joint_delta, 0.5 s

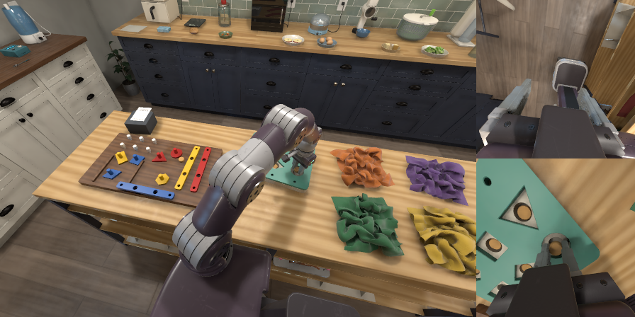R joints 121 46 21 69 -2 40 12, -202 -621 54, -5 -5 -100, -75 67 1, 25. L joints 10 0 15 129 0 36 -10, 315 231 187, 0 0 -100, 0 -100 0, 94. Torso joints 722. Base. Head -78 51. Camera -46 -76 752, 13 -61 -78, -98 -21 0

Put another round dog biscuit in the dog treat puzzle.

R499503501499500498501519 B500500500
